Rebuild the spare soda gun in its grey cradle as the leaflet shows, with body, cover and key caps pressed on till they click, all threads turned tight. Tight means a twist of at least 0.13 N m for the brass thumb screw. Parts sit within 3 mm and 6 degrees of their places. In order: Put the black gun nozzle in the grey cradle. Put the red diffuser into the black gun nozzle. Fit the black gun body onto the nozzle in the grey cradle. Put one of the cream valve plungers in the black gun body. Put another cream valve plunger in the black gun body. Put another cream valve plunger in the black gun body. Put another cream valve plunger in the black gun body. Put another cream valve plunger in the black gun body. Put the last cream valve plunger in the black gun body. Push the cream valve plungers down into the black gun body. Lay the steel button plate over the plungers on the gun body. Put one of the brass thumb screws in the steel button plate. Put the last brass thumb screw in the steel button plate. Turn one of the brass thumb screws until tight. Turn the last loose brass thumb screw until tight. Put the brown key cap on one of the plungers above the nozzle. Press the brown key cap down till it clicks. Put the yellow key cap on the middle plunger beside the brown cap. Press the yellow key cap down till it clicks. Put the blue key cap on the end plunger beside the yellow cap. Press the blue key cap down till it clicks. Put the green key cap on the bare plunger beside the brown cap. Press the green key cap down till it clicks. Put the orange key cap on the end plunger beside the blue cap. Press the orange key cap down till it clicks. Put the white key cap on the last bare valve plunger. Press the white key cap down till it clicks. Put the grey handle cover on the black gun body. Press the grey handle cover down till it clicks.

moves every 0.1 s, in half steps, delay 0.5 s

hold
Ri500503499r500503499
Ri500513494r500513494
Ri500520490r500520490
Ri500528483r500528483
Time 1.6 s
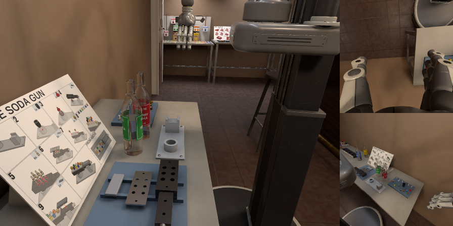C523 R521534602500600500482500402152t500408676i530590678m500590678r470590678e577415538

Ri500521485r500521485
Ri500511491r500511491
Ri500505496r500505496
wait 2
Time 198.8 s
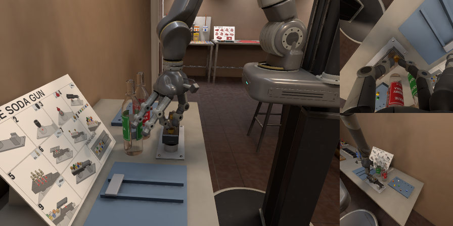C523 R500578424500600500426500433008t500483676i530625657m500514678r470625657e547427451

R500500500500388500500
R500502500500390500500
R498502499500392500500
R498500499500392500500
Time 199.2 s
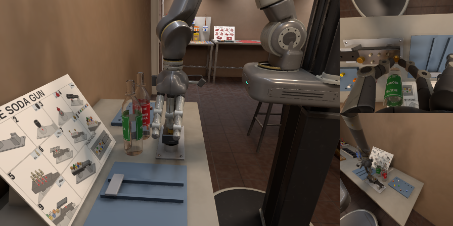C523 R500578424500600500487500401008t500483676i530625657m500514678r470625657e545427457

R499502502500392500500
R500506500500390500500
R502510501500418500500
R500514500500466500500
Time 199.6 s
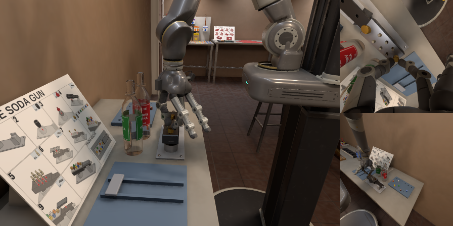C523 R500578424500600500575500434008t500483676i530625657m500514678r470625657e542429464

R501512498500524500500
R501506498500574500500
R500506500500602500500t500501500
R500504500500610500500m500499500
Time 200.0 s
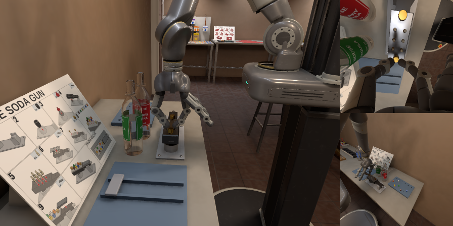C523 R499579424500600500600500510008t500483676i530625657m500514678r470625657e539433472

R501504502500612500500
R501504502500614500500
R502504501500614500500m500498500
R500504500500614500500t500501499
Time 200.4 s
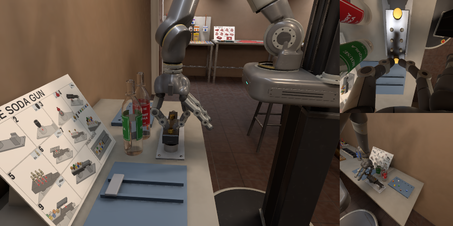C523 R499580424500600500598500482008t500483676i530625657m500515678r470625657e538433471

R502504501501616498500
R502504501498616499500
R502504501500614500500m500498499
R502504501500614500500
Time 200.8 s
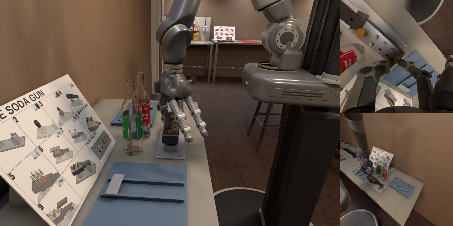C523 R499580424499600500551500414008t500484676i530625657m500515678r470625657e541430463

R500500500500594500500m500497500
R499488502500548500500m500497500
R502484501
R502490501
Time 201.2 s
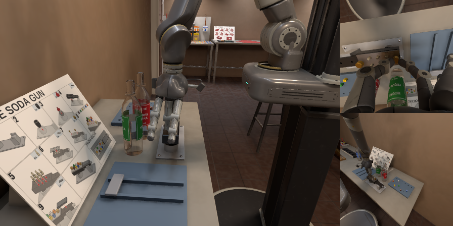C523 R499580424500600500466500406008t500483676i530625657m500515678r470625657e543428456

Rm500501500
Rt500500501
hold
R499500502500478500500
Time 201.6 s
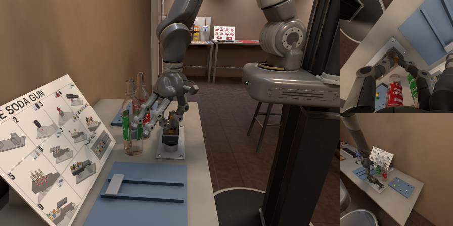C523 R499579424500600500423500436006t500484675i530625657m500513678r470625657e546427451

R499498502500434500500
R500498500500400500500
R500500500500388500500
R500500500500388500500
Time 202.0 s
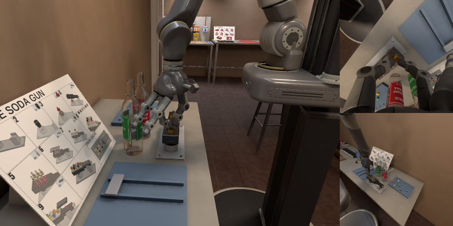C523 R500578424500600500423500436006t500484676i530625657m500513678r470625657e547427451

R500500500500388500500
R500500500500388500500
R498500499500388500500
R498500499500390500500
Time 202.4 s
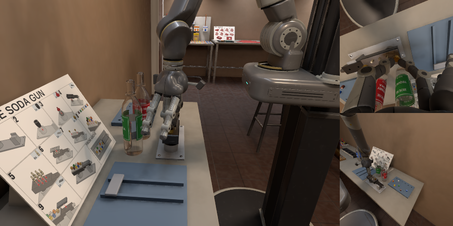C523 R500578424500600500469500405006t500484676i530625657m500514678r470625657e546427454

R500500500500392500500
R500502500500392500500
R500506500500390500500
R500510500500406500500
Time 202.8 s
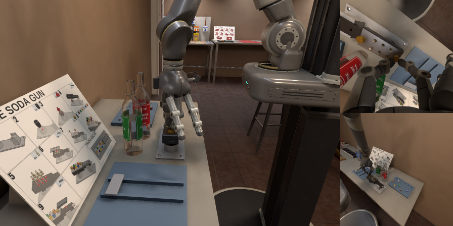C523 R500578424500600500544500410006t500484676i530625657m500514678r470625657e543428462

R502514501500452500500
R500514500500506500500
R500508500500560500500
R500506500500596500500
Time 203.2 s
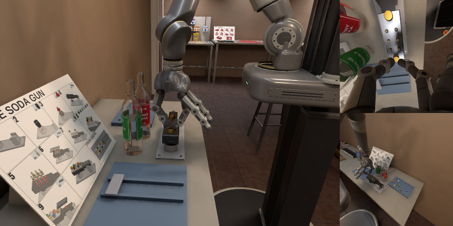C523 R499578424500600500599500485006t500484676i530625657m500514678r470625657e540431469

R500506500500608500500m500501501
R502506501500612500500t500500499
R501506502500614500500
R499506502501614498500
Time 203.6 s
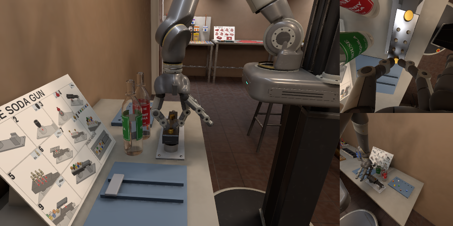C523 R499580424500600500600500506006t500484676i530625657m500513677r470625657e537434473

R500506500501614498500
R500506500500616500500m500502501
R499506502500616500500
R499504502500616500500m500501501
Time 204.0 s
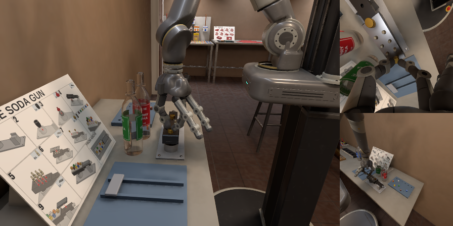C523 R500580424499600500573500431006t500484676i530625657m500513677r470625657e540431465

R502504501500616500500
R502500501500604500500m500498500
R500490500500560500500t500500501m500496500
R500484500500520500500m500495499
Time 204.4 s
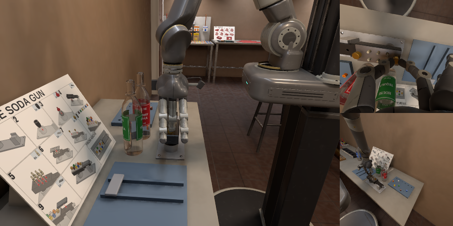C523 R500581424500600500494500400008t500483675i530625657m500515678r470625657e542429458

R499488502
R500494500m500499499
hold
R500500500
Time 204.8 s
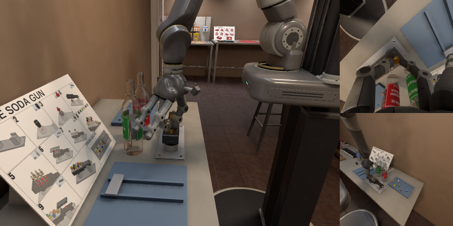C523 R500580424500600500426500433011t500483675i530625657m500518679r470625657e545428451

R500500500500490500500t500496500m500505500
R500500500500452500500t500491500m500510500
R500500500500412500500
R499500502500396500500
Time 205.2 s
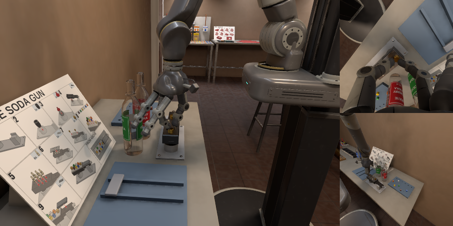C523 R500578424500600500423500436007t500483676i530625657m500513678r470625657e547427451

R499500502500396500500
R500500500500396500500
R500500500500396500500
R500500500500396500500
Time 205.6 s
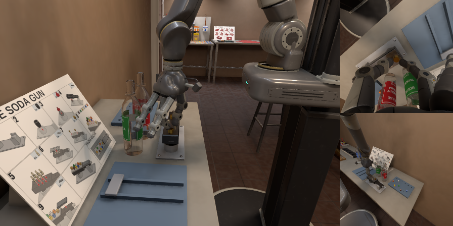C523 R500578424500600500435500424014t500480676i530625657m500517678r470625657e547427452

R500500500500396500500
R500500500498396499500
R500498500500396500500
R498498499500396500500
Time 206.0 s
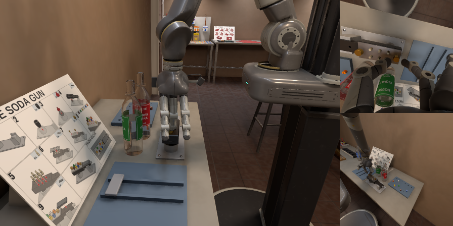C523 R500578424500600500510500401025t500474676i530625657m500523678r470625657e544428458

R500500500501396498500
R500500500501396498500
R500502500500406500500
R500508500500446500500
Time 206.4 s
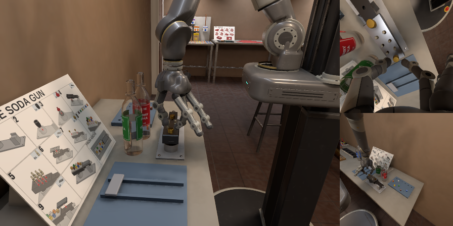C523 R500578424500600499585500448025t500474676i530625657m500523678r470625657e542430466

R500514500500484500500
R500518500
R502518501
R500512500
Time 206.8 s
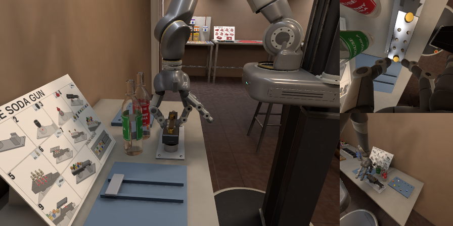C523 R499578424501600500597499525026t500474676i530625657m500523678r470625657e539433473

R500508500
hold
hold
hold
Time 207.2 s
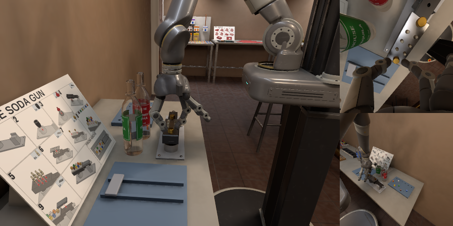C523 R499581424501600500592499540026t500474676i530625657m500523678r470625657e536435475

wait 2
Rt500506500m500495500
R500500500500502500500
Rt500506500m500495500
R500500500500502500500t500506500m500495500
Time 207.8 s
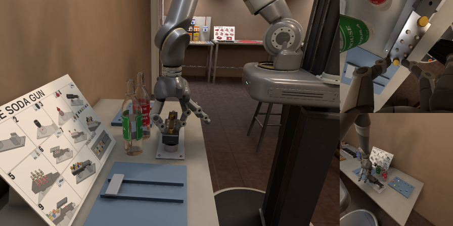C523 R499583424501600500592499539026t500474676i530625657m500523678r470625657e534436474

R499500502500504500500t500501500m500498500
R499500502500504500500t500511495i500497503m500484493r500497503
R500500500500506500500t500522489i500493506m500468483r500493506
R500500500500512500500t500530484i500493506m500457474r500493506
R500498500500528500500i500492506m500458475r500492506
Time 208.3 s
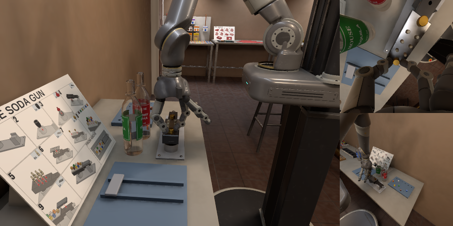C523 R499583424501600500592499538016t500479677i530625657m500519678r470625657e534436474

R500498500500546500500i500492506r500492506
R500498500500552500500i500492506r500492506
R500498500499554502500t500528486i500492505r500492505
R500498500499554502500i500492505r500492505
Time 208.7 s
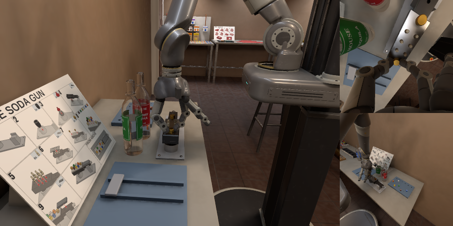C523 R499583424501600500594499535012t500481676i530622659m500517678r470622659e534436474

R502498501500554500500i500492505r500492505
R500498500500554500500i500492505r500492505
R500498500500550500500i500492504r500493504
R502498501500530500500
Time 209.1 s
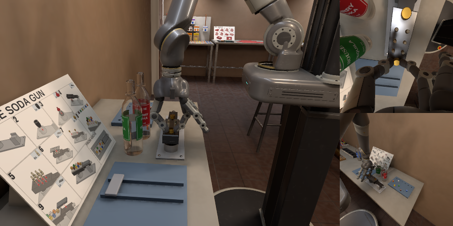C523 R499583424501600500600499500011t500482675i530611668m500517677r470611668e535435471

hold
Ri500497501r500498501
hold
R500498500
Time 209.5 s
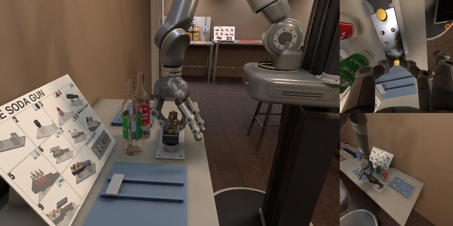C523 R499583424501600499591499460011t500482675i530602673m500517677r470601674e537433468

hold
hold
hold
R500496500
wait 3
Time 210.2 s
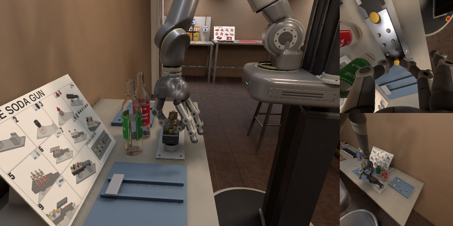C523 R499583424501600499588499452011t500482675i530595676m500517677r470598676e537433467

Rt500515494m500477490
Rt500501500m500499500
Rt500499500m500501500
Rt500498500m500502500
Rt500497499m500503499
hold
Rt500498499
Ri500502499r500502499
Rt500498500i500515492r500514492
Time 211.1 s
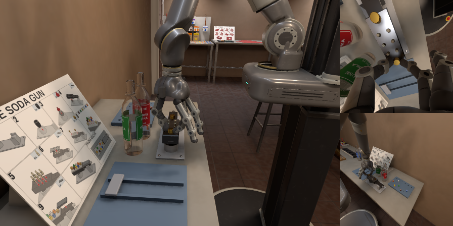C523 R499583424501600499588499452016t500480676i530595676m500519678r470597676e537433467

Ri500517491m500501501r500517490
Ri500516490r500516490
Rt500499501i500515489r500512491
Ri500513490r500508493
hold
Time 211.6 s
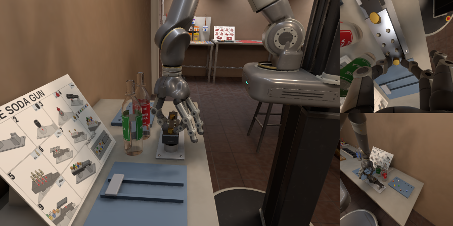C523 R499582424501600499588499452021t500478675i530595676m500522677r470598676e537433467

Rr500505496
Ri500502498
hold
Rr500505496
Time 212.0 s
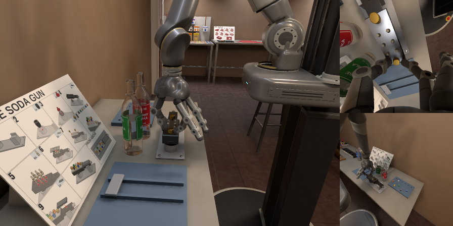C523 R499582424501600499588499452023t500476675i530613666m500523678r470615665e537433467

hold
hold
R500500500500466500500t500499500m500501500
R500502500500434500500r500501499
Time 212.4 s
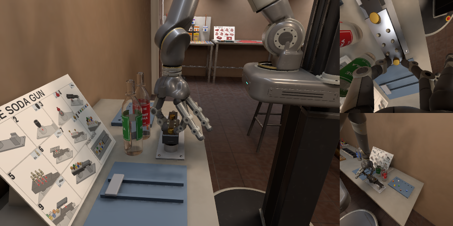C523 R499582424501600499588499452024t500475676i530624658m500523678r470620662e537433467

R499502502500424500500
R499500502500422500500
R500498500500422500500
R501500498500428500500
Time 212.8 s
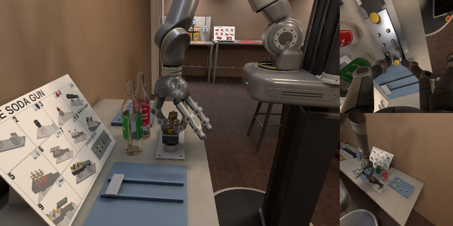C523 R499582424501600499588499452024t500475676i530624657m500523678r470624658e537433467

R500500500500458500500
R500500500500488500500
hold
R500500500500500500500
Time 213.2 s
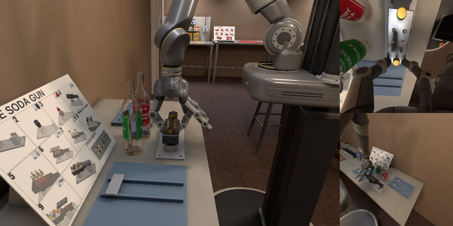C523 R499583424501600500600499506026t500475676i530624657m500524678r470625657e535435472

hold
hold
hold
R500500500500502500500t500506500m500495500
